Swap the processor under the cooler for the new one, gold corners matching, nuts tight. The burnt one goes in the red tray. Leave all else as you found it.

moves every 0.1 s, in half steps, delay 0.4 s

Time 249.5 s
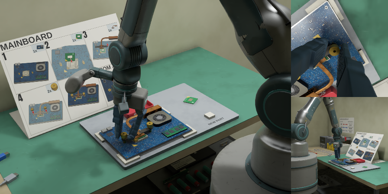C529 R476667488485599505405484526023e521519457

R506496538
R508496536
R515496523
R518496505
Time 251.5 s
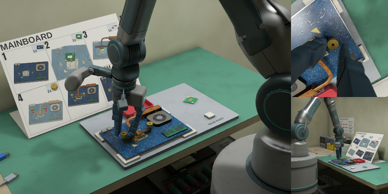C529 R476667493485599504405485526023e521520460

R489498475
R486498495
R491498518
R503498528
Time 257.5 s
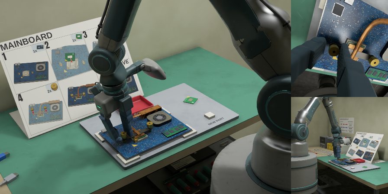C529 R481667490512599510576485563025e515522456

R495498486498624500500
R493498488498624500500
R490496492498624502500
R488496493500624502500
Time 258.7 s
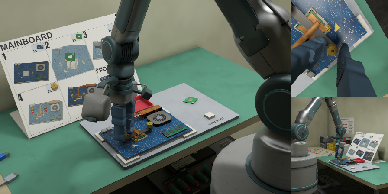C529 R476667486492599486449484415025e519522462

R506498508502602500500
R506496506502576500475
R504496502502538500500
hold
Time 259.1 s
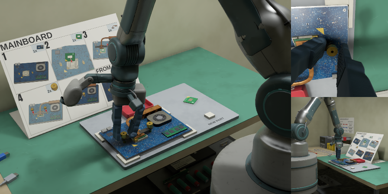C529 R475667488485599497402485485025e520520460

hold
hold
hold
R498496500500480500500
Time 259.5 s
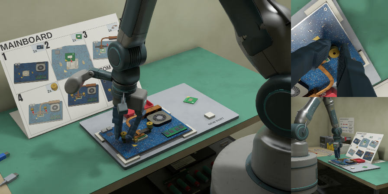C529 R476667489485599504405485528017e520519458

R498496496500444500500
R498496494500416502500
R500496492500396502500
R502496490502382502500
R502496490502374502500
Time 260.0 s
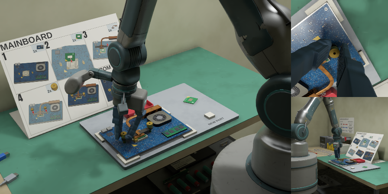C529 R476667489485599504405485527016e520519458

R504496492500374500500
R506496492500374500500
R506496494500372502500
R508496496500372502500
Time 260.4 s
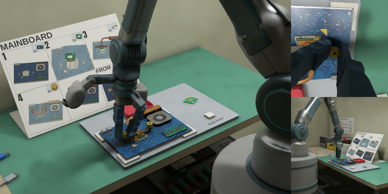C529 R476667487486599493411485457016e521520461

R508496498500372500500
R508496500502372500500
R508496500502372502500
R506496502500372502500
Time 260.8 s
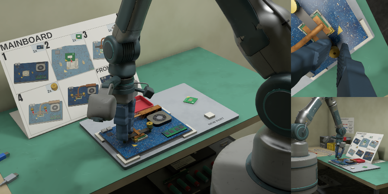C529 R478667486496599485477484404016e519522462

R506496504500372500500
R504496506500372500500
R502498506502372500500
R500498508502372500500
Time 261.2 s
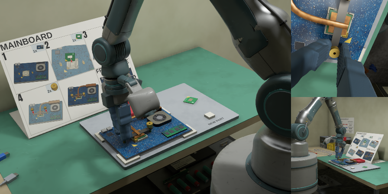C529 R480667487508599487551485415016e516524461

R500498508502372500500
R498498506500374500500
R496498506502376500500
R496494502502412500500
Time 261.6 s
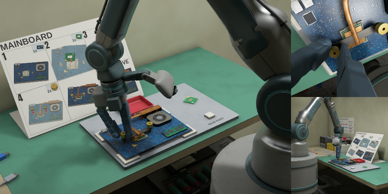C529 R481667489515599499599485498016e514523458

R500492500500460500500
R502492498
hold
hold
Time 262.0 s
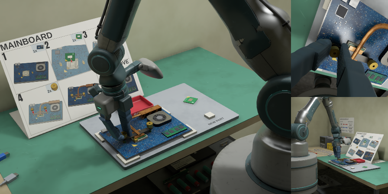C529 R480667491510599511564485576016e515522455

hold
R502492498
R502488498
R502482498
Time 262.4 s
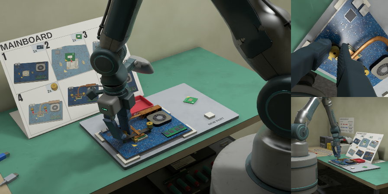C529 R479666491508599513550485586016e516521455

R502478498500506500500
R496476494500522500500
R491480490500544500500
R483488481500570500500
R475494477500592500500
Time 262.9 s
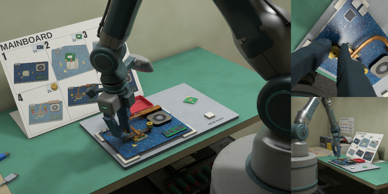C529 R479664491508599513550485586016e517520454

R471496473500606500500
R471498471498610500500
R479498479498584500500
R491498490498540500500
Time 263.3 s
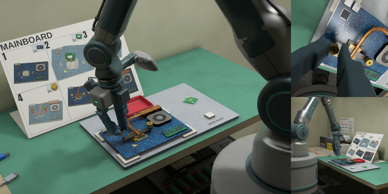C529 R478661489510599511567485573018e516519452

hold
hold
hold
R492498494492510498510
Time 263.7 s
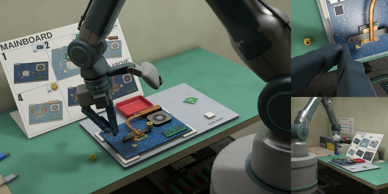C529 R471661484516599501599484503000e512522453

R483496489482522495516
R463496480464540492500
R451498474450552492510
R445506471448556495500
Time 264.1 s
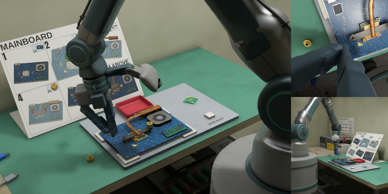C529 R471661484516599500599484499000e512522453

R451514476454550500500
R469526482468536502500
R485536489482520503500
R496534494492508502500
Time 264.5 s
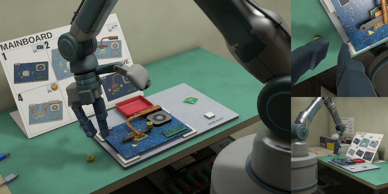C529 R464661480518595475595477479024e507530460

R498522498498502502503
R502510500500500502503
R502502500500500502503
R502498498500502500503
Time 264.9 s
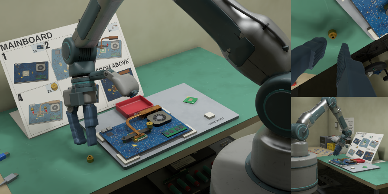C529 R457666477508586450587469461024e503541470

R502498498500502500503
hold
hold
hold
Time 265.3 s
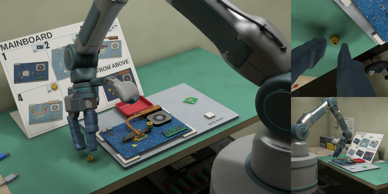C529 R456670477507585449587469461024e502543471

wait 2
R502500498
R502504496500498500497
R502508492
R502512490502500500500
R502514490
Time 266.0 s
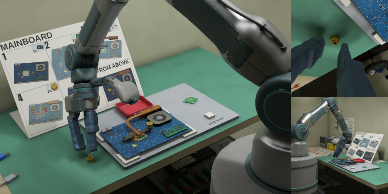C529 R456670477507585448586469460027e502543471

R502512490
R502510490
R502506492
R502502494500500500497
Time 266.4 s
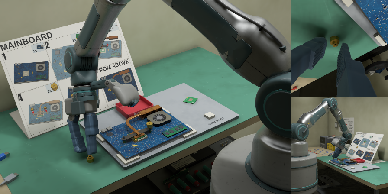C529 R456672476507586449586469460024e501544471

R502500496
R502500496
hold
hold
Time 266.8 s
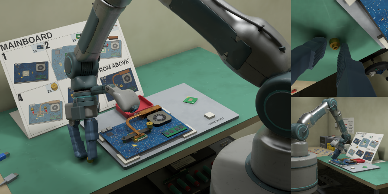C529 R456675474507586449586469460024e500545471

hold
hold
hold
hold
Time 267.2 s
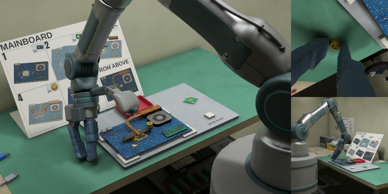C529 R456675473507586449586469460021e500545471

R502498500
R502500500
hold
R502500498
R502500498
R502502498
R502498498
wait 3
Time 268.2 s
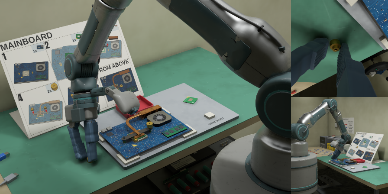C529 R456676474507586449586469460021e500546471

hold
hold
R502498498500500500494
R502500498
hold
R502500498500500500494
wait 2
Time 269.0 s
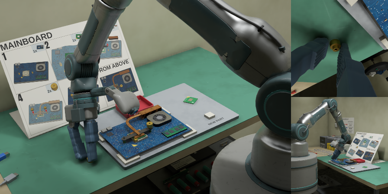C529 R456676474507586449586469460019e500546471

hold
hold
hold
R502498498
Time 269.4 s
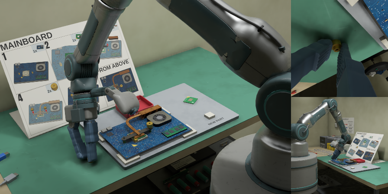C529 R456676474507586449586469460015e500546471

R502494498
R502492498
R500494498
R502496498
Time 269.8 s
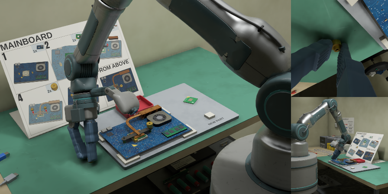C529 R456676474507586449586469460014e500546471

hold
R502498498
R502498498500500500512
hold
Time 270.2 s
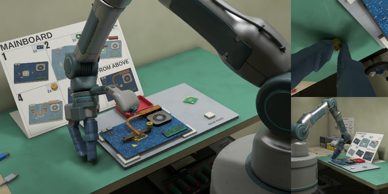C529 R456675474507586449586469460011e500545470

hold
hold
hold
hold
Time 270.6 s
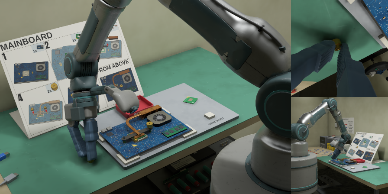C529 R456675474507586449586469460010e500545470

hold
R504496500506498498500
R506496502512494495503
R508498506525490489500
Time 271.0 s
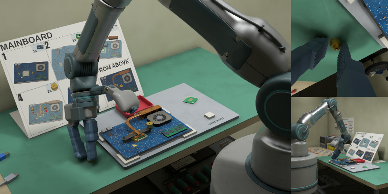C529 R456675474507586449586469460022e500545470

R510500508535488486500
R512498509541486484500
R511496511539486484500
R512496509531490486500
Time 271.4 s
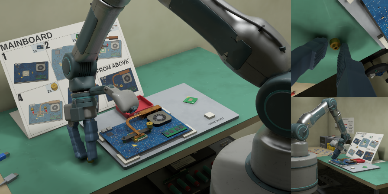C529 R457675474510587452586469460024e500544469

R508498506522492491500
R504498504512496495500
R502496500
hold
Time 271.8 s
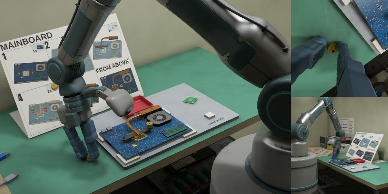C529 R458675476523595477587469461025e497541460

hold
R502500500500500500497
R502504500
R502508502
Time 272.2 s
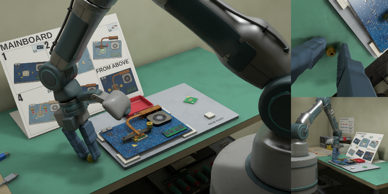C529 R459675477528595487586469460025e496540457

R502506500
R502504500
hold
R502502498
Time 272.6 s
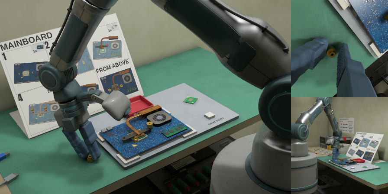C529 R459676477528595487586469460022e495541457

hold
R504502498
R502496498
hold
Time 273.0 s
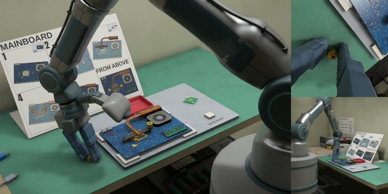C529 R459677478528595487586469460022e495542458

hold
hold
hold
hold
R502500500500500502494
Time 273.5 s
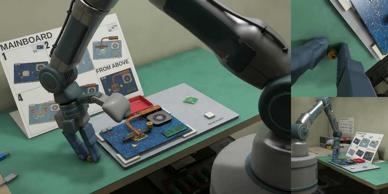C529 R459677478528595487586469460022e495542457

R502502500
hold
hold
R502500498500500500495
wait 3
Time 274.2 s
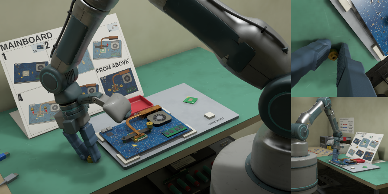C529 R459677478527595487587470460017e495542458

hold
hold
hold
R502498498
R502496498
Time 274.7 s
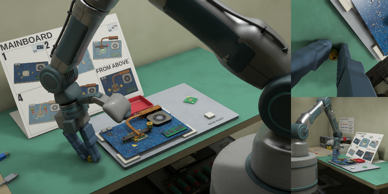C529 R459677478528595487587470460016e495542458

R502494498
R502490498
R502490500
R502490500
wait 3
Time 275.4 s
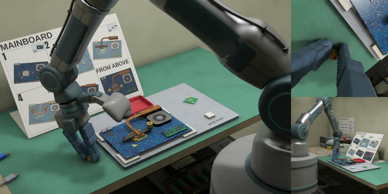C529 R459677478527595487587470460015e495541458

R502492498508498498500
R502488498518494497500
R502484498534490496500
R502482500546488492500
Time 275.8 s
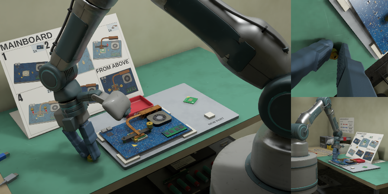C529 R459676478528595487587470460014e495541457

R502482500555488491500
R502486500559488491500
R502490500561488491500
R502492498563490489500
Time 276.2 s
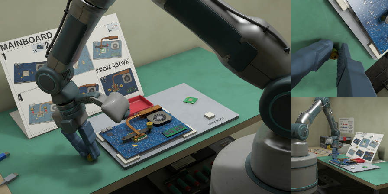C529 R459674478529596496587471460014e495539453

R500494498563492489500
R500494498563492489500
R502498498561494491500
R502500496555496491500
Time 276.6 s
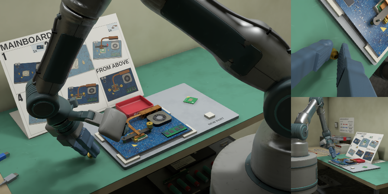C529 R459672478534588533589481459014e490538439

R502502496542498492500
R502500498528500495500
R504498500514500499500
hold
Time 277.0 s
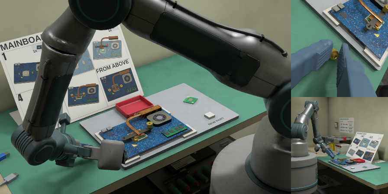C529 R458671478537559572591494458014e481550427

hold
R502498498
hold
R502500498
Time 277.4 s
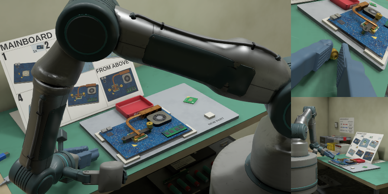C529 R458672478538541583591500458014e476560422

R502504498
R502504498
R502504500
R502502500
hold
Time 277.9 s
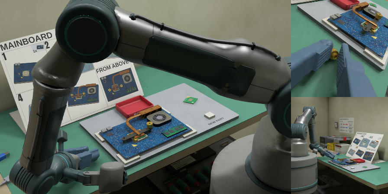C529 R458672478538541583591500458014e476560422

R502500498
R502502498
hold
R502496500
